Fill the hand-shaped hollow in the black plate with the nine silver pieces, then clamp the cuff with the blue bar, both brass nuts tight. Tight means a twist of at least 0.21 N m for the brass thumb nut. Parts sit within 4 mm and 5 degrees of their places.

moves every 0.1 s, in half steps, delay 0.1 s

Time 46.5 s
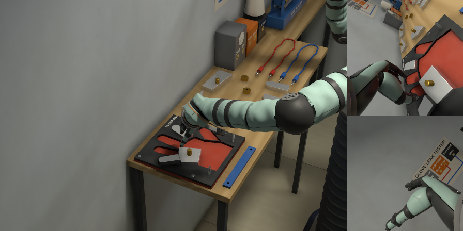C537 R571658652410483459458504591081t513490603i518589604m503589605e643731670 L501758561467594501497500400029t513490604i513432605m505464563e562686493

L584496575497520481500
L584496575497520481500
L584496575497520481500
L585496574497520481500
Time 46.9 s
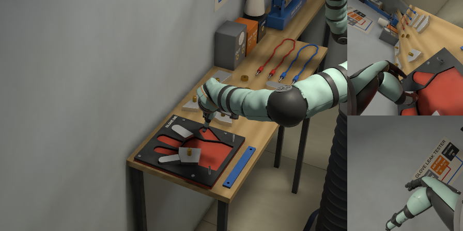C537 R570658652410483459458505591081t513490603i518589604m503589605e643731670 L519758578480598503483500402029t513490604i513432605m505464563e559685498

L584496575497520483500e479506552
L584498575495520482500
L584496575495520482500
L583496575494518484500
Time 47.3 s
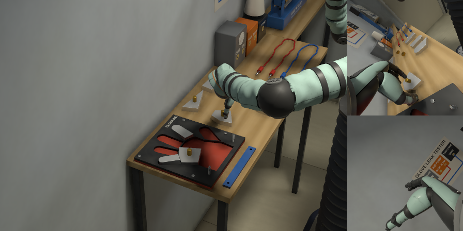C537 R570658652410483459458505591081t513490603i518589604m503589605e643731670 L538758594493600502468500405029t513490604i513432605m505464563e554687508

L583496573494518484500
L585496574494520484500
L584496575492520483500e494510587
L583496575491520485500
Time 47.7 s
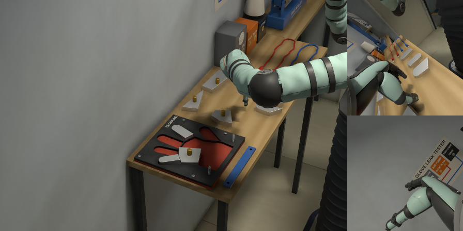C537 R570658652410483460458505591081t513490603i518589604m503589605e643731670 L556758610505600497455500411029t513490604i513432605m505464563e551690524

L580500571493518486500
L573506566492516488500
L558518551493512490500
L540532533496508494500
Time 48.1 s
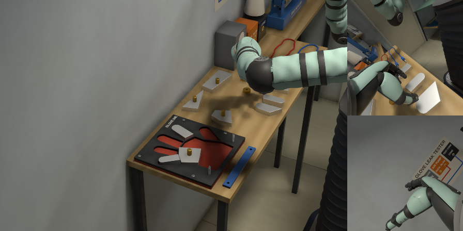C537 R571658652410483460458505591081t513490603i518589604m503589605e643731670 L573759626515598489442500418029t513490604i513432605m505464563e552693544

L521534516499504497500
L507528503
L501514498
hold
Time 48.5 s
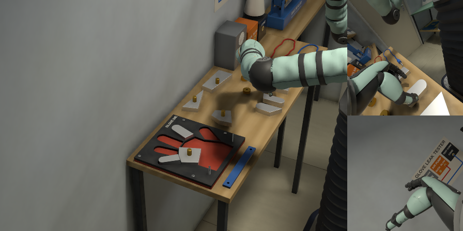C537 R571658652410483459458505591081t513490603i518589604m503589605e643731670 L579766630518597486439500421029t513490604i513432605m505464563e556699551

L501498498
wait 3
L501498498
hold
L502498496
hold
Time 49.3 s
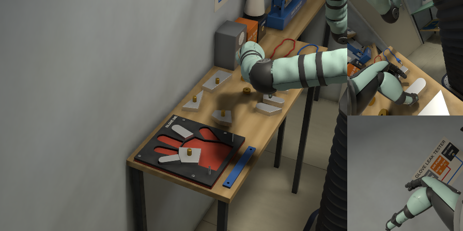C537 R571658652410483459458505591081t513490603i518589604m503589605e643731670 L579767630518597486439500421029t513490604i513432605m505464563e556700551

hold
hold
L502512501500502500500
L502528501
L501530498e509518509
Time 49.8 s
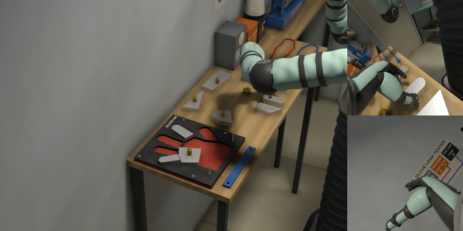C537 R571658652410483459458505591081t513490603i518589604m503589605e643731670 L579768630518597486439500421029t513490604i513432605m505464563e556701551

L501524498e507512508
L503512499
hold
hold
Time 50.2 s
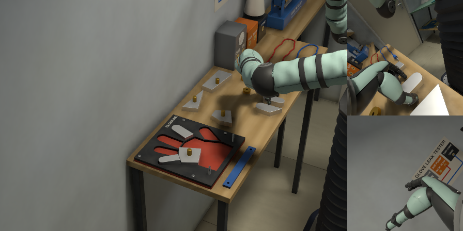C537 R571658652410483459458505591081t513490603i518589604m503589605e643731670 L578774630518597486439500421029t513490604i513432605m505464563e558704552

Lt500496500i500503500
Lt500494500i500505500
Li500505500
Lt500495500i500505500
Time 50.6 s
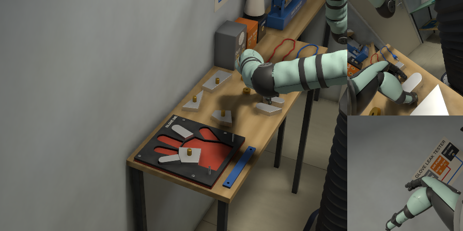C537 R571658652410483459458505591081t513490603i518589604m503589605e643731670 L579774630518597486439500421024t513486604i513435605m505464563e558704552

Li500505500
Lt500497500i500505500
Lt500497500i500505500
Lt500496500i500506500
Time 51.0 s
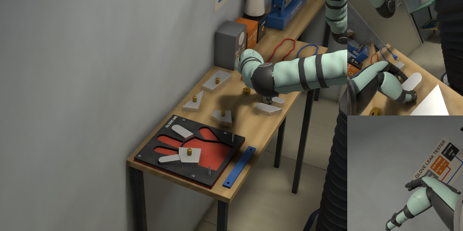C537 R571658652410483459458505591081t513490603i518589604m503589605e643731670 L579774630518597486439500421018t513483604i513440605m505464563e558704552

Lt499500500i500502500
Lt500495499i501506498m500500499
Lt500490498i501511497m500500497
Lt501486497i502513496
Lm500500497
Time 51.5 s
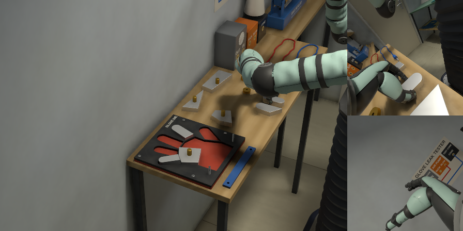C537 R571658652410483459458505591081t513490603i518589604m503589605e643731670 L579774630518597486439500421016t513482604i513443605m505464561e558704552

Lt501486497i502513497m500500497
hold
L501494498m500500497
L501490498
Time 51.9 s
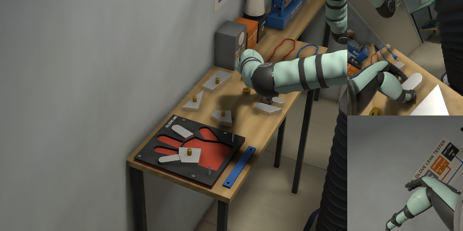C537 R571658652410483459458505591081t513490603i518589604m503589605e643731670 L579774630518597486439500421015t513481604i513443605m505464558e558704552

L503470499
L503450499m500500498
L501442498
L501446498
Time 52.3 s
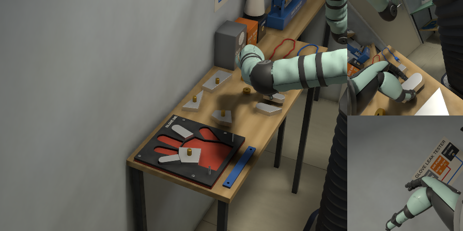C537 R571658652410483459458505591081t513490603i518589604m503589605e643731670 L579768630517597486439500421015t513481604i513443605m505464555e556700551

L503466499t502486497m500499498
hold
hold
hold
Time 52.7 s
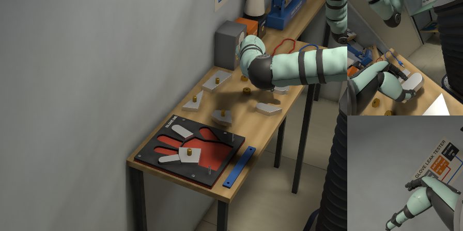C537 R571658652410483459458505591081t513490603i518589604m503589605e643731670 L579761630518597486439500421015t513481604i513443606m505463553e555696550

L493482492500492500500
L481470485500480500500
L461476469500460500500e483468444
L442488454500440500500e482464424
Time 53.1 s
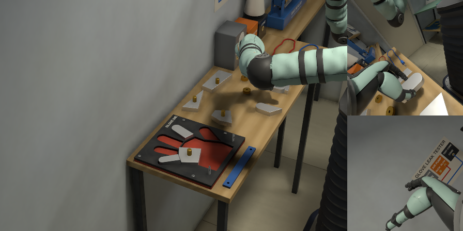C537 R571658652410483459458505591081t513490603i518589604m503589605e643731670 L576758629519597487445500417015t513481604i513443606m505463553e553694547

L433492445500428500500e487460417
L429496444500426500500e493454424
L431496445500426500500
L431496445500424500500
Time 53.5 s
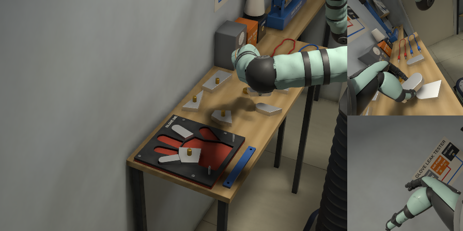C537 R570658652410483459458504591081t513490603i518589604m503589605e643731670 L562757618522597498492500400015t513481604i513443606m505463553e550684530

L433496445500426500500
L433496445500426500500
L431498445500424500500
L428498446499422502500
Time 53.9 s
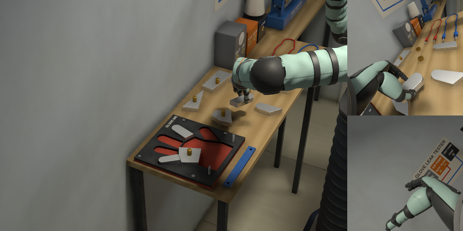C537 R571658652410483459458505591081t513490603i518589604m503589605e643731670 L547757606521597510547499412015t513481604i513443606m505463553e551679516

L430498446499422502500
L430496446499422502500
L430496446499424502500
L430498446499424502500
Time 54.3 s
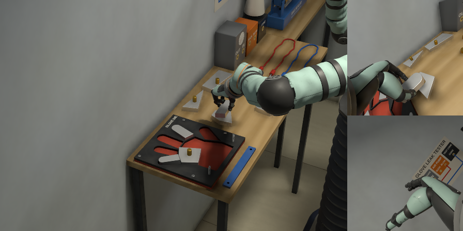C537 R570658652410484459458504591081t513490603i518589604m503589605e643731670 L530757595512597520588499452015t513481604i513443606m505463553e555685506

L430498446497422501500
L432496447497422501500e494508519
L432498447497422501500e491508529
L433498450497424501500e491512533
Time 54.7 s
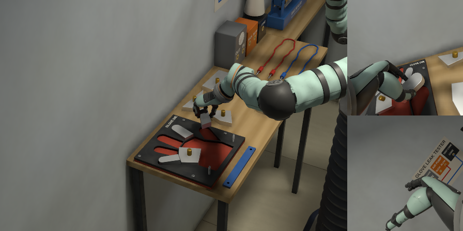C537 R570658652410484459458505591081t513490603i518589604m503589605e643731670 L514757583499597524600499508015t513481604i513443606m505463553e555687506

L431496449497424501500e489508539
L433496450497424501500
L435500451497424501500
L439506455497430501500
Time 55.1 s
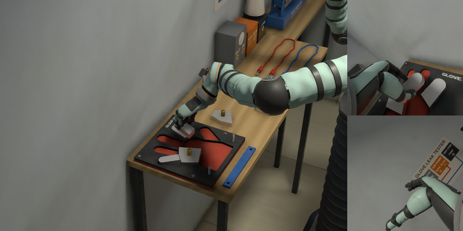C537 R570658652410484460458505591081t513490603i518589604m503589605e643732670 L498757572487597519580499561015t513481604i513443606m505463553e553689514

L456526467498446499500
L475542478498466499500
L492542490497484501500
L502532496
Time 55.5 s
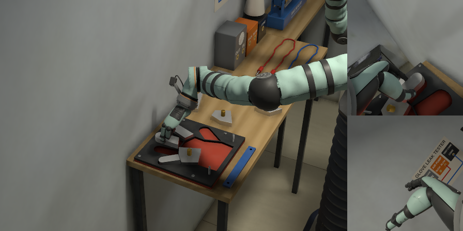C537 R570658652410484460458505591081t513490603i518589604m503589605e643731670 L487763564480597512549499587015t513481604i513443606m505463553e552694524

L506516501
L506502501500500500500
L504498500
hold
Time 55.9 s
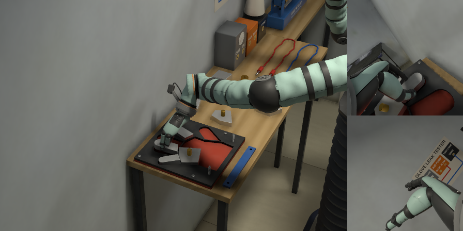C537 R570658652410483459458505591081t513490603i518589604m503589605e643731670 L487768563480597511547500588015t513481604i513443606m505463553e553697527

L502496501500498500500
L499498502498494495500
L497500501495492491500
L499500502
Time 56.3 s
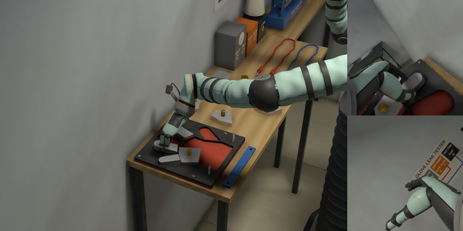C537 R570658652410484459458504591081t513490603i518589604m503589605e643731670 L486769563482598510545499590015t513481604i513443606m505463553e553698529

L504500502
L504502500500500500500
L504506500
L503506499
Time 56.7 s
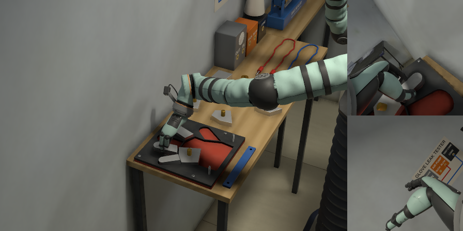C537 R570658652410483459458505591081t513490603i518589604m503589605e643731670 L486770563483598509543499590015t513481604i513443606m505463553e553699531

L503506499
hold
L504498502t502490498i501510497
Lt500497499i500503499
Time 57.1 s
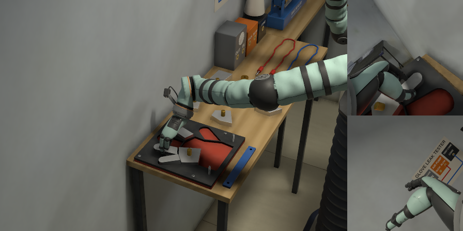C537 R570658652410483459458505591081t513490603i518589604m503589605e643731670 L486772563483598509543499590015t513481604i513443606m505463553e553700532

Lt500501500i500499500
Lt500501500i500499500
Lt500502500i500498500
Lt500502500i500498500
Lt500506500i500493500m500500502
Lt499508500i500489500m500500505
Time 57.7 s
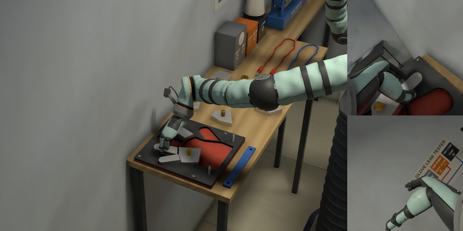C537 R570658652410483459458505591081t513490603i518589604m503589605e643731670 L486772563483598509543500590019t513483604i513441605m505463553e553700532

Lt499509500i500488500m500501506
Lt500504500i500491500m500501506
Lt500499500m500500505
Lt500498500
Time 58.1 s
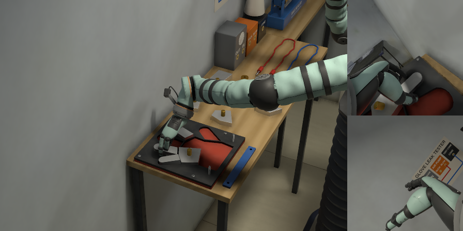C537 R570658652410483459458505591081t513490603i518589604m503589605e643731670 L486772563483598509543500590032t512491604i513429605m505464559e553700532

Li500499500
Li500501500m500500501
hold
Li499502500
L503496499i499503500
Li500504500
L504496500
Li500503500
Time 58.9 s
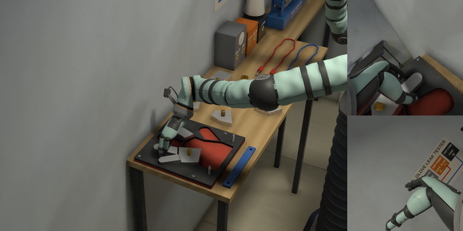C537 R570658652410483459458505591081t513490603i518589604m503589605e643731670 L486772563483598508543500590030t513489604i512430605m505463562e553700532

hold
hold
L502474501t500501500i500499500
L503450499501504498500t500498500i500503500
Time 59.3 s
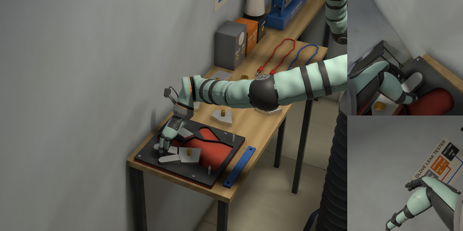C537 R570658652410483459458505591081t513490603i518589604m503589605e643731670 L486771563484598508543500590029t513490604i512433605m505463562e553700532

L504432495501520492500t500497500
L501430492503538484500t500492499i501508499m500500498e494452451
L500450489503556475500t500499500i500501500m500500501
L500474489500568471500t500500501m500500501
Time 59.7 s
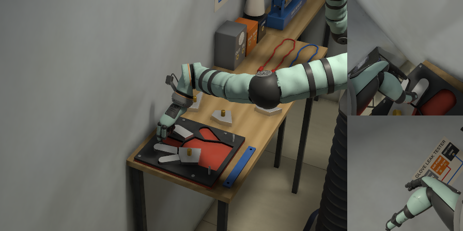C537 R571658652410483459458504591081t513490603i518589604m503589605e643731670 L486758562494599512561494579022t513485604i513438605m505463561e552692524

L501488487499574473500t500502500m500500501
L501490487499576478500
L503492488499578487500
L503492488503578493500
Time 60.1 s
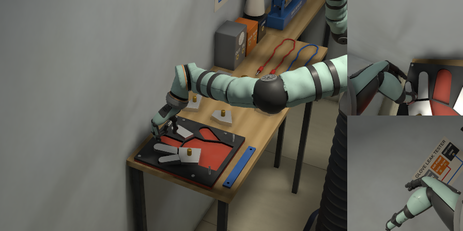C537 R570658652410483459458505591081t513490603i518589604m503589605e643731670 L487756560518598507591480536024t513486604i512436605m505464563e553689515

L505494489504578495500
L507494490505578498500
L507496490502576505500
L507498490501576512500
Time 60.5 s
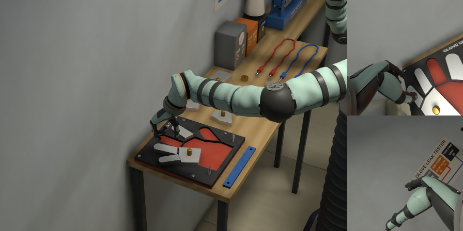C537 R570658652410483459458504591081t513490603i518589604m503589605e643731670 L488755557522598497595478478025t513487604i512435605m505464563e555689507

L508498488503576517500
L510500487506576520500
L511500485505576524500
L511502485500574529500
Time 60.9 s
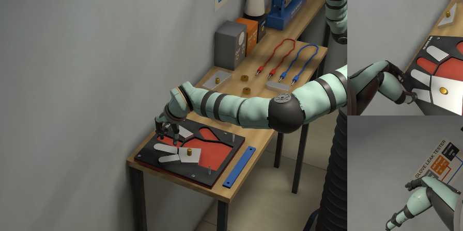C537 R570658652410483459458504591081t513490603i518589604m503589605e643731670 L488756554504600492570491429025t513487604i512435605m505464563e559692499

L512504488500570533500
L512506488500566535500
L510514487500556533500
L507520490503544528500e516534494
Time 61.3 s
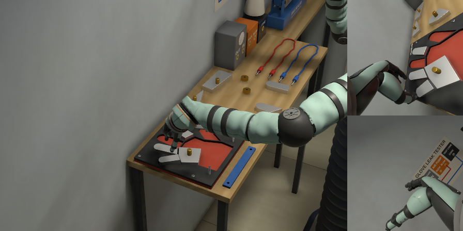C537 R570658652410483459458504591081t513490603i518589604m503589605e643731670 L489757552476597497526503404025t513487604i512435605m505464563e564698493

L505526494503528517500e509530504
L503528497
L504518502
hold
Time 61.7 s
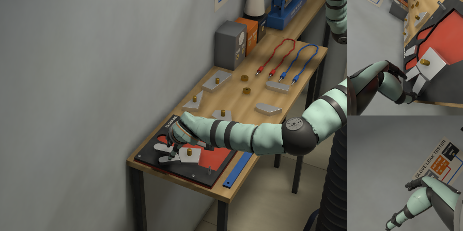C537 R570658652410484459458504591081t513490603i518589604m503589605e643731670 L489764550466594504509507401025t513487604i512435605m505464563e566704493

hold
hold
hold
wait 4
L504512502
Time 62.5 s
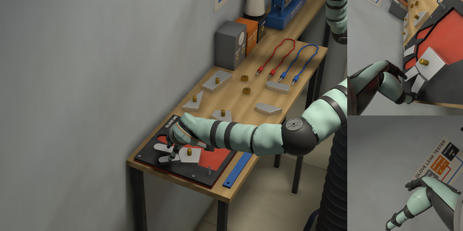C537 R570658652410483459458505591081t513490603i518589604m503589605e643731670 L490764551466594503509507401025t513487604i512435605m505464563e566704493

L504528502
L502528501502500501500
L502520501
L502510501
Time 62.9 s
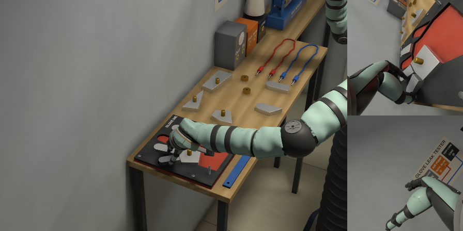C537 R570658652410484459458505591081t513490603i518589604m503589605e643731670 L490769551467594504509507401025t513487604i512435605m505464563e567708495

hold
hold
Lt500497500i500503500
Lt500495500i500505500
Li500505500
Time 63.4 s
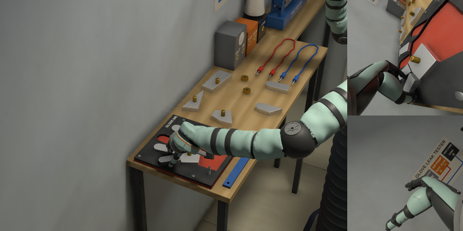C537 R570658652410483459458504591081t513490603i518589604m503589605e643731670 L490771551466594504509508401024t513486604i512436605m505464563e567709496

Lt500496500i500505500
Lt500496500i500505500
Li500505500
Lt500497500i500506500
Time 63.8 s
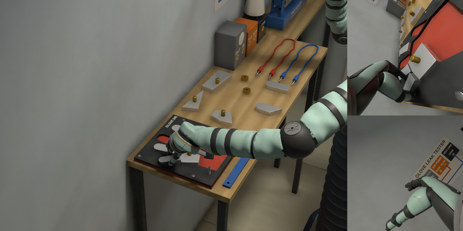C537 R570658652410483459458505591081t513490603i518589604m503589605e643731670 L489771551466594504509508401016t513481604i513442605m505464562e567709496

Lt500497500i500502500
Lt500498500i501504499
Lt500493498i501509497m500500498
Lt501488497i502513496m500500497
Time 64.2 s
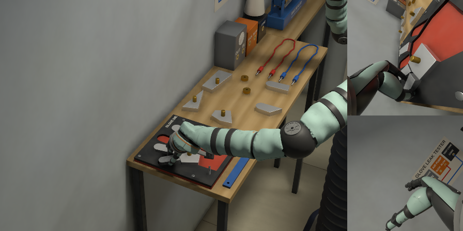C537 R570658652410483459458505591081t513490603i518589604m503589605e643731670 L490771551466594504509508401013t513480604i513445606m505464562e567709496

Lt501487497i502513496
Lt501487497i502513496m500500497
hold
Lm500500497
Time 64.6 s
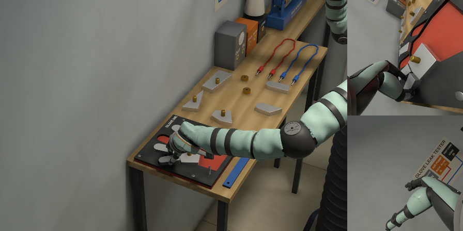C537 R570658652410483459458505591081t513490603i518589604m503589605e643731670 L489771551466594504509508401011t513479604i513446605m505463559e567709496

hold
hold
Lm500500497
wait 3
Lm500499499
L503492499
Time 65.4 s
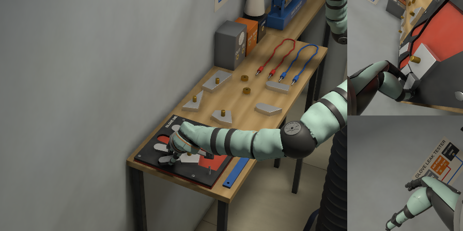C537 R570658652410483459458505591081t513490603i518589604m503589605e643731670 L489771551466594504509508401011t513479604i513446605m505463554e567709496

L503490499
L504490502
L504488502
L502486501
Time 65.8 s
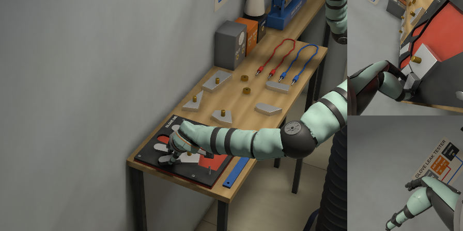C537 R570658652410483459458505591081t513490603i518589604m503589605e643731670 L489770551466594504509508401012t513479604i513446605m505462553e567709496

L502486501
L504482502
L504470500
L503458499
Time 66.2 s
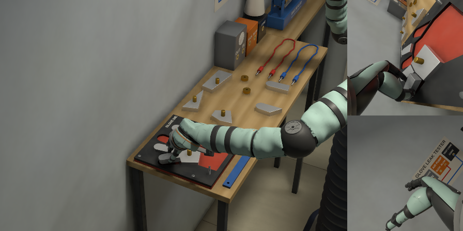C537 R570658652410483459458504591081t513490603i518589604m503589605e643731670 L490768551466594504509508401012t513479604i513446605m505462553e567707495

L502454501
L504456502
L504472502
hold
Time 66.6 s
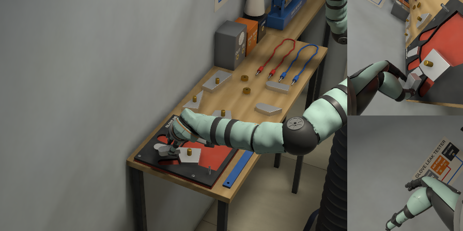C537 R570658652410483459458504591081t513490603i518589604m503589605e643731670 L490759551466594504509507401012t513479604i513446605m505462553e566702492

hold
hold
L502508501496500505500
L504520502494500508500
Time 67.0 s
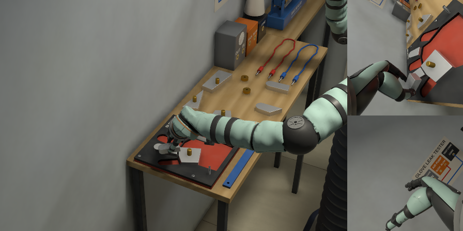C537 R570658652410484459458505591081t513490603i518589604m503589605e643731670 L489759551466594504509507401012t513479604i513446605m505462553e566702492

L503528503494502513500
L503530503493502515500
L504524502492500512500
L504518502494500508500e498504504
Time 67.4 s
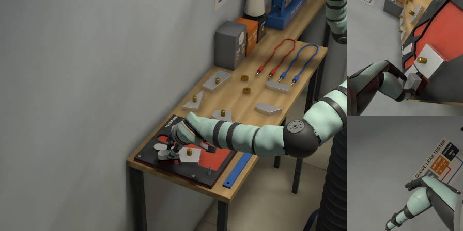C537 R570658652410484459458505591081t513490603i518589604m503589605e643731670 L489766551458591499508503400012t513479604i513446605m505462553e567705492

L504508502
L502500501499500502500
hold
hold
